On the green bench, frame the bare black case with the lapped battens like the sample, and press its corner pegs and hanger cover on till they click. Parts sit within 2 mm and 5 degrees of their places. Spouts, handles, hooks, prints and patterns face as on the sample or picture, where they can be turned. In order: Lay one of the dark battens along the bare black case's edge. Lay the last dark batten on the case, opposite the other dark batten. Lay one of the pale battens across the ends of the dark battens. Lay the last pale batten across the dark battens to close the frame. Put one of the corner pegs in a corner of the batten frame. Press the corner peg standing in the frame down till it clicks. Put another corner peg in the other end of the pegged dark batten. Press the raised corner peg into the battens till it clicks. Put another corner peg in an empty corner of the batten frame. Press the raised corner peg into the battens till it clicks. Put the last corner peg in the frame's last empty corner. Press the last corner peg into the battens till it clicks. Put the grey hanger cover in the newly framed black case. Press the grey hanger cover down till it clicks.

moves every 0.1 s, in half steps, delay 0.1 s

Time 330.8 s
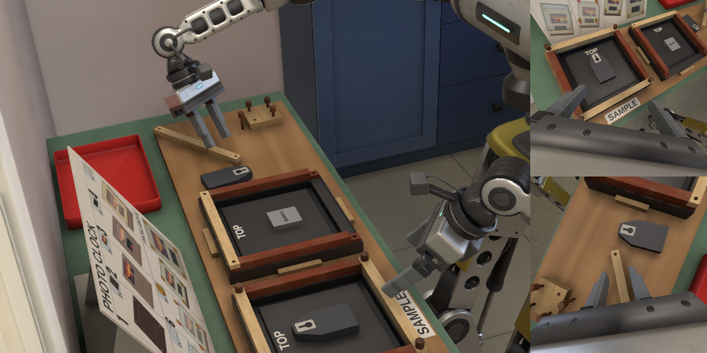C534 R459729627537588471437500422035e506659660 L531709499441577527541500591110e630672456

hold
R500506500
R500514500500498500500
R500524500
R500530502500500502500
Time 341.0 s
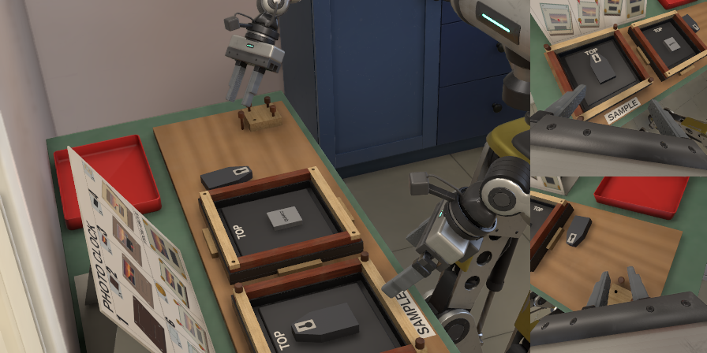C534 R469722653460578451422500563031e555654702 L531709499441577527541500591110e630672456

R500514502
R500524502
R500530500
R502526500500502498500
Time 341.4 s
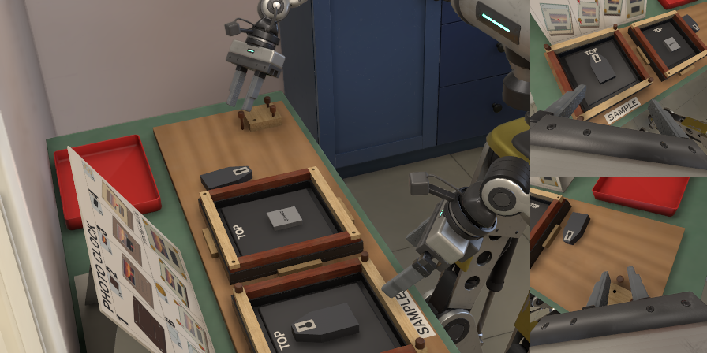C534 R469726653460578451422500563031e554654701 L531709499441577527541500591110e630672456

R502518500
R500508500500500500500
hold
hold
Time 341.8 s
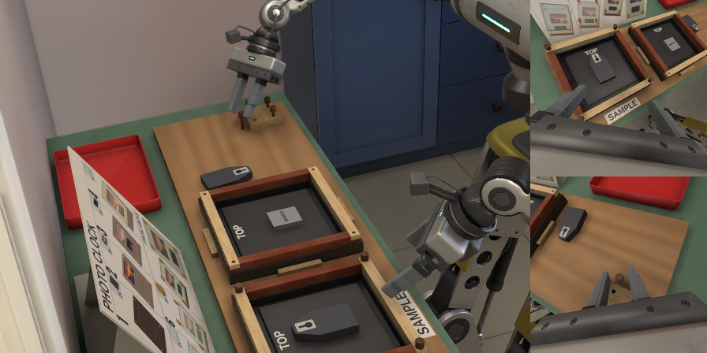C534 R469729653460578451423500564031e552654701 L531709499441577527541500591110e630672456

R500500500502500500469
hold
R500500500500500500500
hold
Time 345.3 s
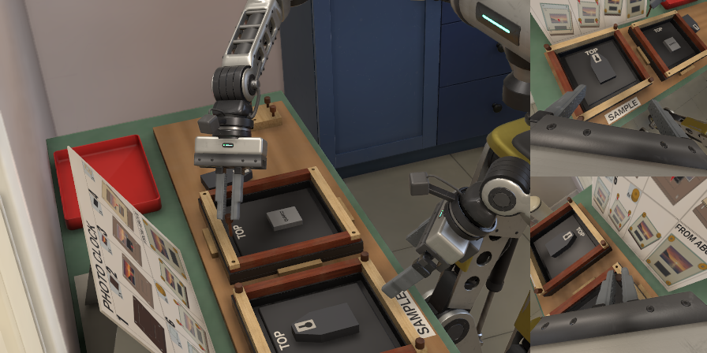C534 R468714539490578438401501517012e499652637 L531709499441577527541500591110e630673456

R498510498
hold
R500502502
hold
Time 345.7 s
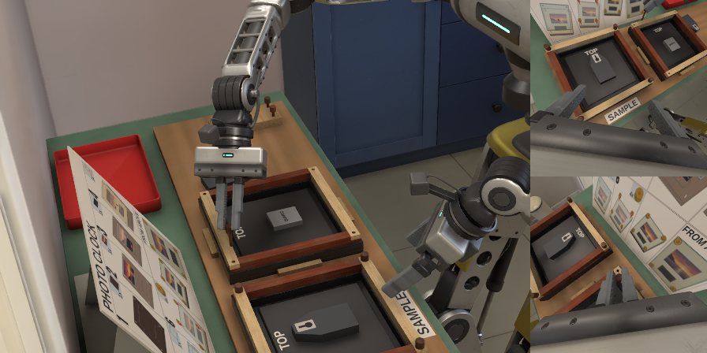C534 R468716537490578438401500517012e499653635 L531709499441577527541500591110e630673456

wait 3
R500500494
R500502488
R502504478502498502500
R504506474
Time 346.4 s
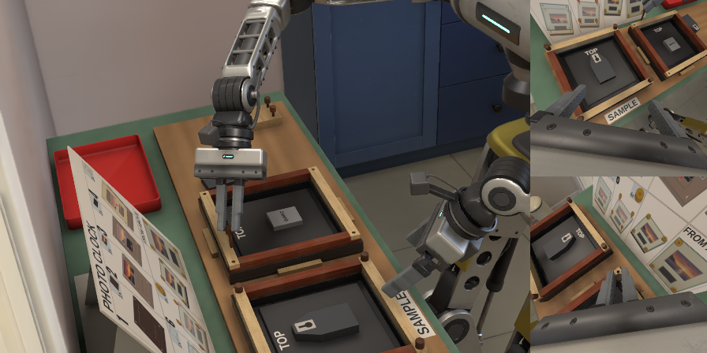C534 R468717536490578438401500517012e499653634 L531709499441577527541500591110e630673456

R504508478
R502508484
R500510492
R498514498
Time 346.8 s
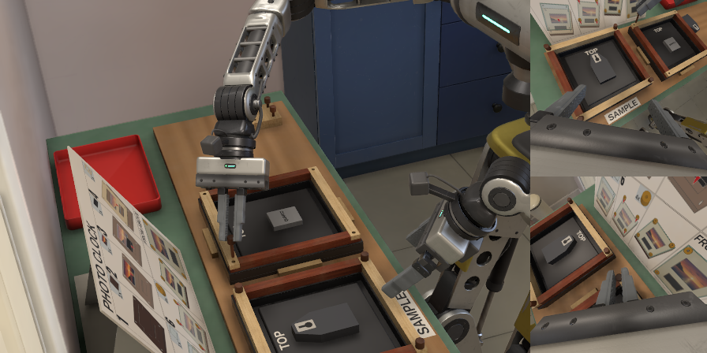C534 R468718531490578438401499516012e499654629 L531709499441577527541500591110e630673456

R500518500
R500522500e500502492
R500524500e500502492
R500524500e502512498
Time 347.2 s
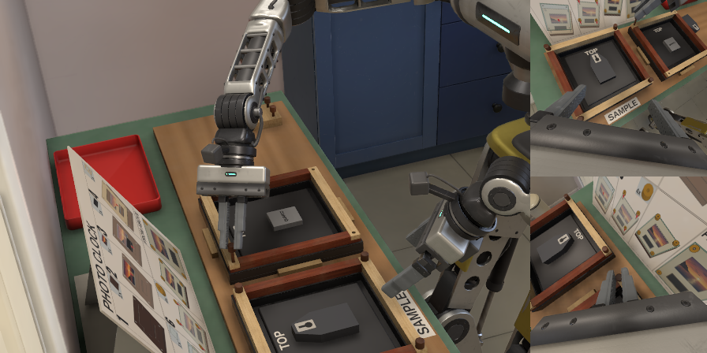C534 R468722531490578438401499516012e499656628 L531709499441577527541500591110e630672456

R500522500
R500516500
R500514500
hold
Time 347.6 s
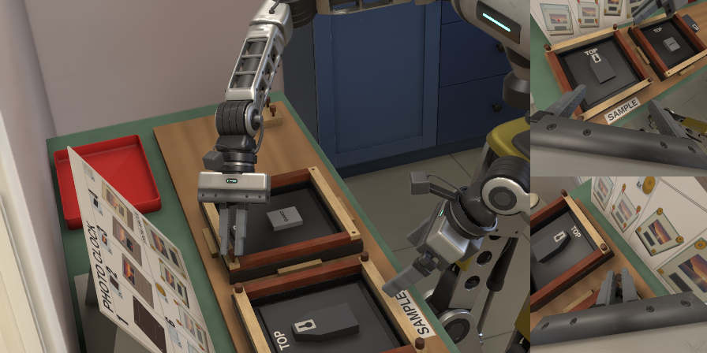C534 R468725531489578438401499516012e499657627 L531709499441577527541500591110e630672456

hold
R500512500502502500511
hold
R500508498500500500500
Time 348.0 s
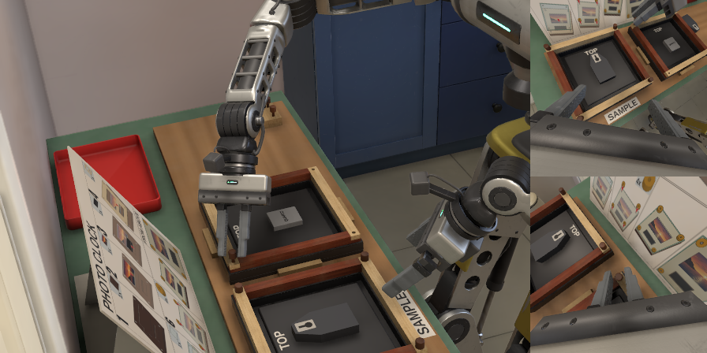C534 R468726531489578439401499517023e499657627 L531709499441577527541500591110e630672456

hold
R500486502
R500468502
R500464500
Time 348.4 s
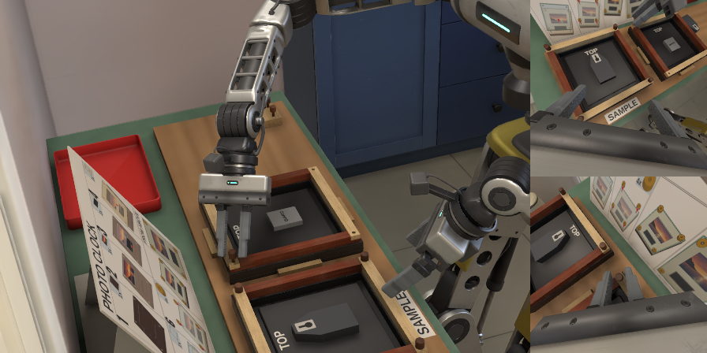C534 R468724531489578439401499517023e499657627 L531709499441577527541500591110e630672456

R500478500
hold
hold
R500500500500500500477
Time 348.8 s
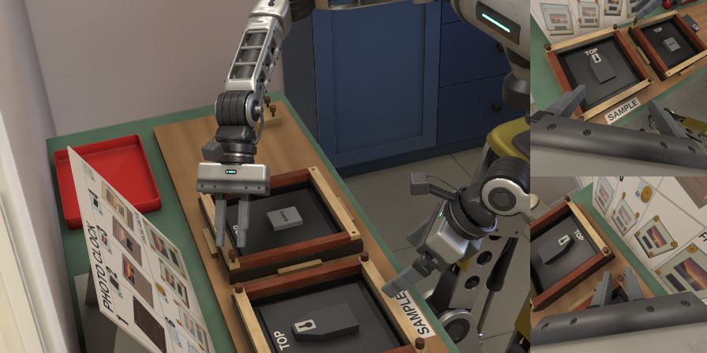C534 R468720531489578439401499517023e499654628 L531709499441577527541500591110e630672456

hold
hold
hold
R500502500
R500514500
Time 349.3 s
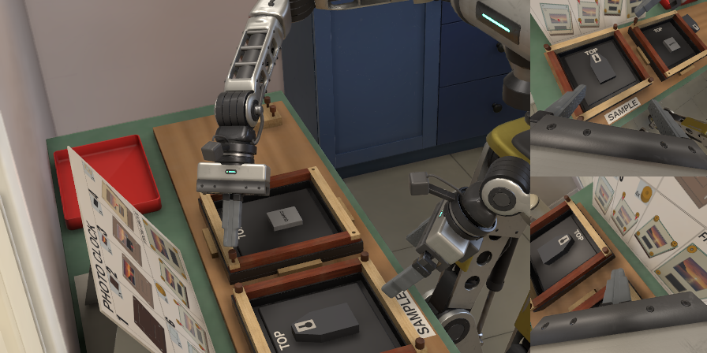C534 R468720531489578439401499517000e499654628 L531709499441577527541500591110e630672456

R500528500
R500532500
R502536504
R502542504
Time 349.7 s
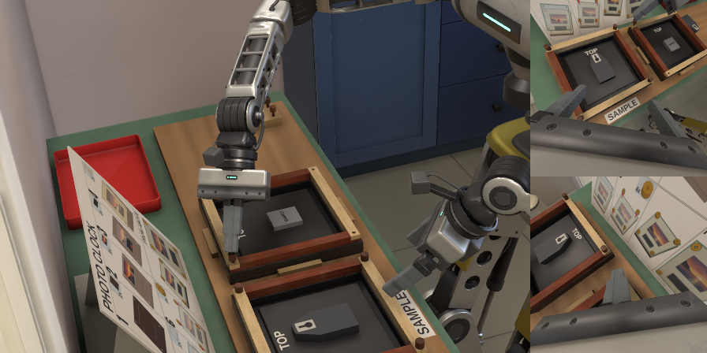C534 R468724531488577438401499517000e499656628 L531709499441576527541500591110e630672456

R502540502
R502548504
R502558504
R502562506
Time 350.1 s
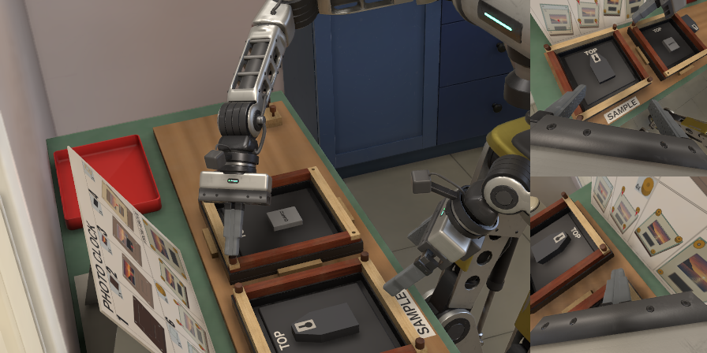C534 R468725531488576436401498517000e499658628 L532709499441576526541500591110e630672456

R494506498500500498510
R496506498502500498505
R496508496
hold
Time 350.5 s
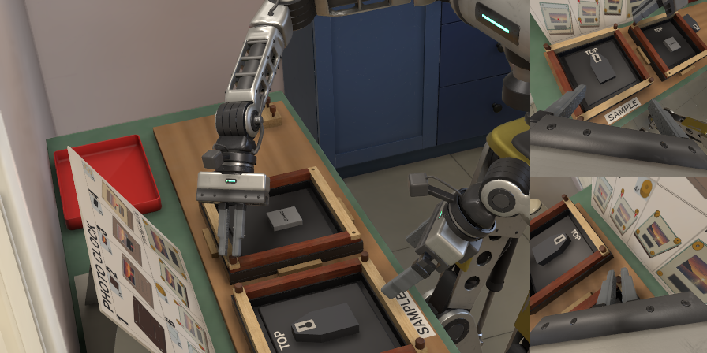C534 R468724530488575435401499516001e499658629 L531709499441577527541500591110e630673456

hold
R496496500
R496484504
R500466518500502500500
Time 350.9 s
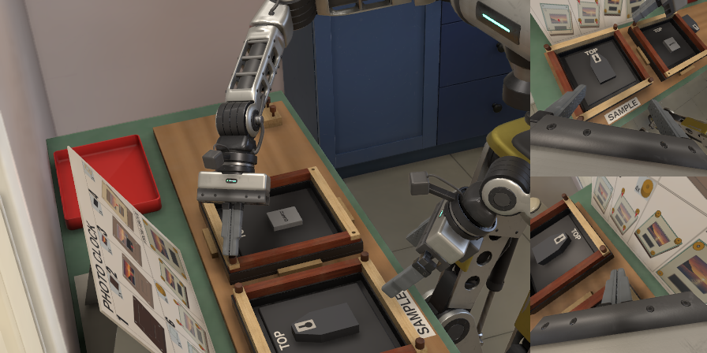C534 R468724530488576436401499517000e499658629 L531709499441577527541500591110e630672456

R502460538500504500531
R501472564500508500500
R503486588500510500500
R505496602502512500500
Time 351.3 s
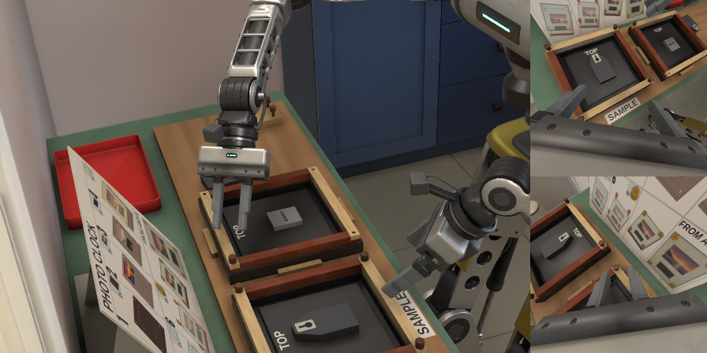C534 R468717541485576437402498521031e499652637 L531709499441577527541500591110e630672456

R505500606502512500500e525480592
R503502608500512498500e531486590
R503504608500512498500
R505504608502510498500
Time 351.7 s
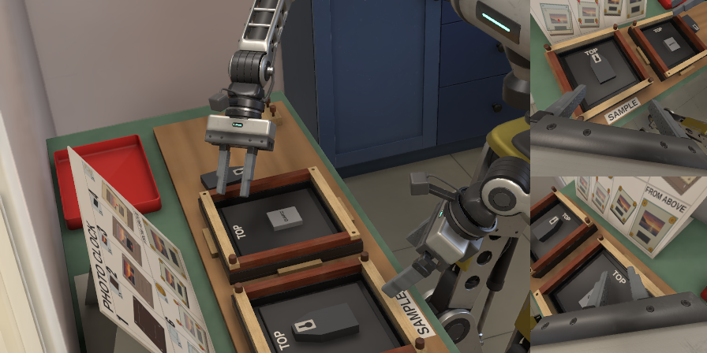C534 R469717565479576439405499530031e505648658 L531709499441577527541500591110e630672456

R505502608502510498500
R505502608500512500500
R505502608500512500500
R503504608502512498500
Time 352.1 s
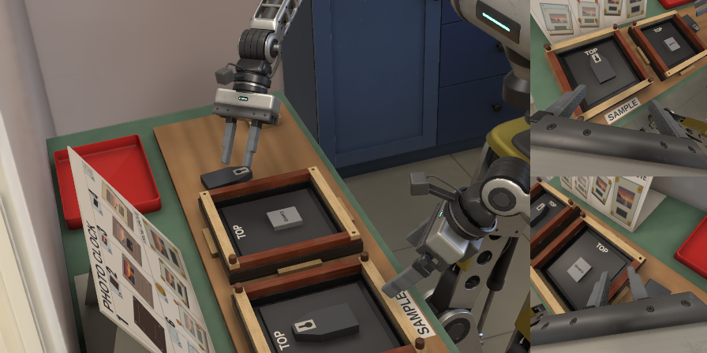C534 R470717589474576441408499539031e516649677 L531709499441577527541500591110e630672456

R503504608502512498500
R505502608502512500500
R503502608500512500500
R503502608500512498500
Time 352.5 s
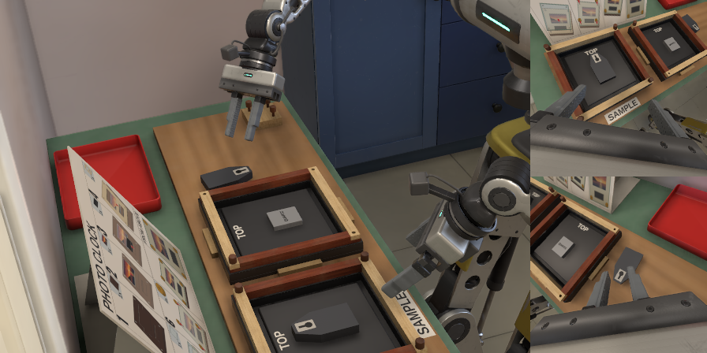C534 R471718613469577444412499547031e532651692 L531709499441577527541500591110e630672456

R503502610502512498500
R505502610502512500500
R505502608500512500500e568514523
R503504608500512500500e564514517
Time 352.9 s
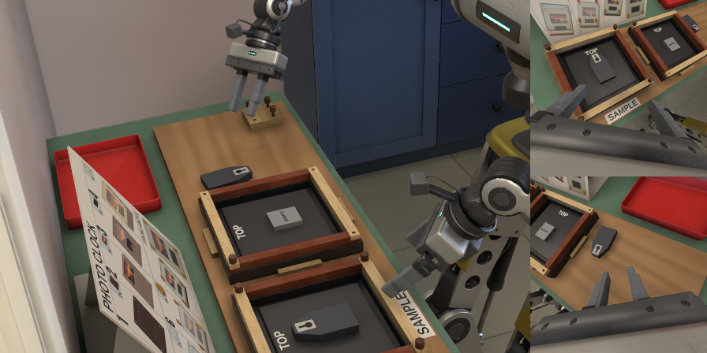C534 R472718638465578448417499555031e548652700 L531709499441577527541500591110e630672456

R503504606502512498500e554512513 L500500500
R503508592502510498500
R503514574500508500500
R501514548500506500500
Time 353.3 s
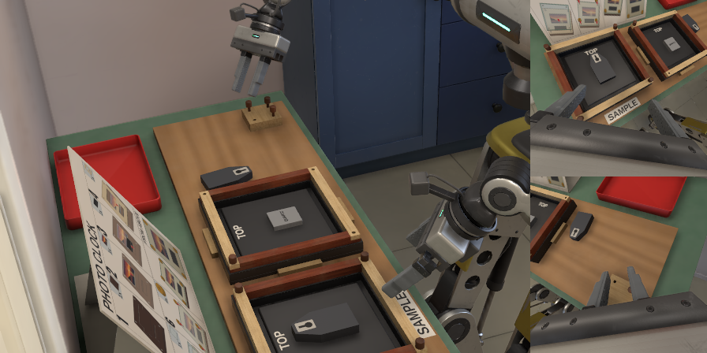C534 R472719659461578451421500562031e560655703 L531709499441577527541500591110e630672456

R502512524
R500510508
R498506502
hold
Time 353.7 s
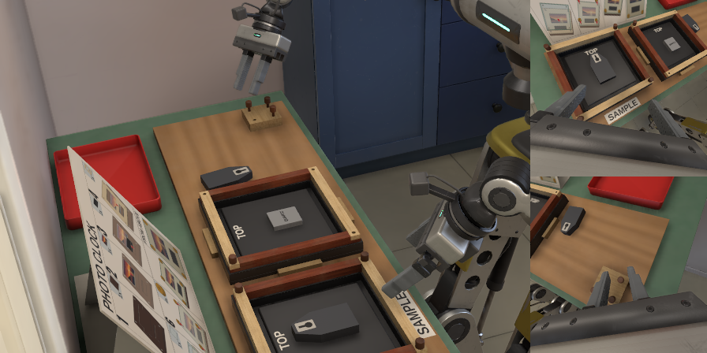C534 R472722664460578452423500563031e562655703 L531709499441577527541500591110e630672456

R500502500
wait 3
R502506500
R502514500
R502524500
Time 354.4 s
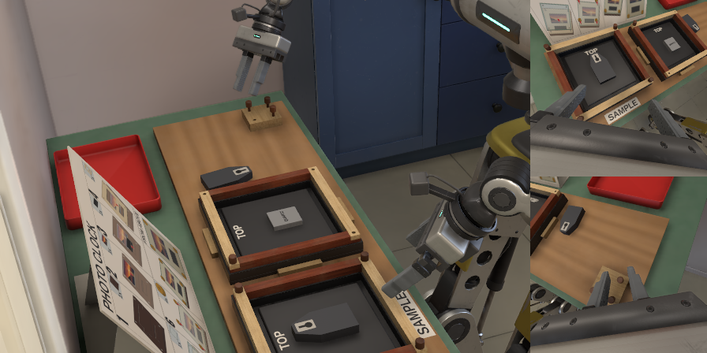C534 R473722664460578452423500563031e561655703 L531709499441577527541500591110e630672456

R502530500
R502526500
R500518500
hold
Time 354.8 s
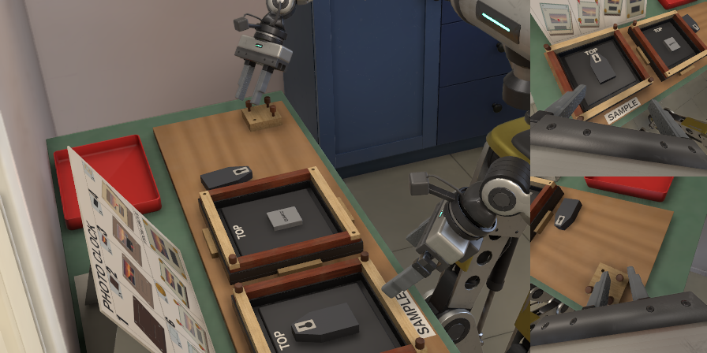C534 R473728664460578452423500563031e559655703 L531709499441577527541500591110e630672456

hold
hold
R500500500500500500469
hold
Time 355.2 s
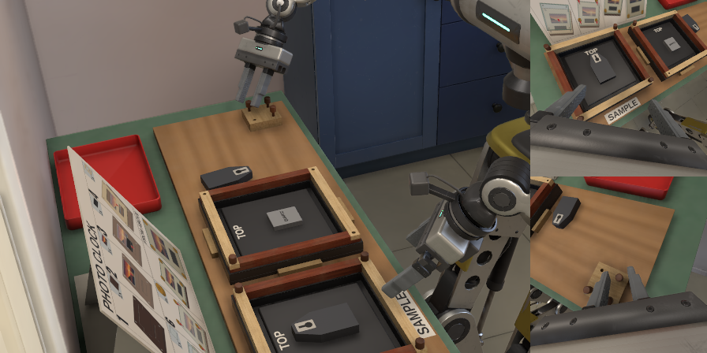C534 R473729664460578452423499563031e559655702 L531709499441577527541500591110e630672456

hold
hold
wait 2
R500494500
R500486500
